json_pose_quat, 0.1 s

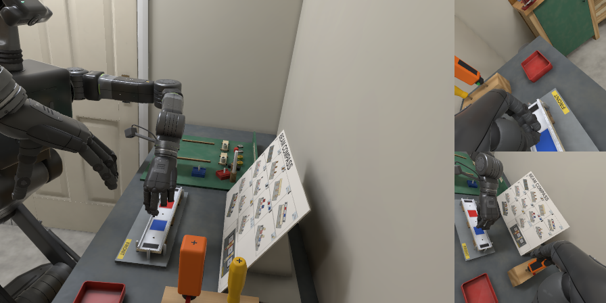R 520 -343 327, 0 0 -100, 63 78 0, 96, tips 15 -12 123, 21 106 124, 4 106 125, -13 107 122, -28 104 102. L 510 -67 96, -1 0 -100, -28 96 0, 0, tips 15 -41 125, 24 -54 126, 6 -56 126, -10 -41 62, -21 -40 56. Base. Camera 846 -651 593, -23 87 -43, 94 31 11
{"right": {"position": [0.520, -0.343, 0.327], "rotation": [0.002, -0.335, -0.942, 0.000], "gripper": 0.096, "thumb": [0.015, -0.012, 0.123], "index": [0.021, 0.106, 0.124], "middle": [0.004, 0.106, 0.125], "ring": [-0.013, 0.107, 0.122], "little": [-0.028, 0.104, 0.102]}, "left": {"position": [0.510, -0.067, 0.096], "rotation": [0.004, 0.140, -0.990, -0.002], "gripper": 0.000, "thumb": [0.015, -0.041, 0.125], "index": [0.024, -0.054, 0.126], "middle": [0.006, -0.056, 0.126], "ring": [-0.010, -0.041, 0.062], "little": [-0.021, -0.040, 0.056]}, "base": [0.000, 0.000, 0.000]}

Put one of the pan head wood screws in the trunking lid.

{"right": {"position": [0.520, -0.344, 0.327]}, "left": {"position": [0.529, -0.101, 0.087], "rotation": [0.001, 0.135, -0.991, 0.001], "thumb": [0.015, -0.045, 0.124], "index": [0.024, -0.053, 0.126], "middle": [0.006, -0.054, 0.125], "ring": [-0.010, -0.040, 0.063]}}
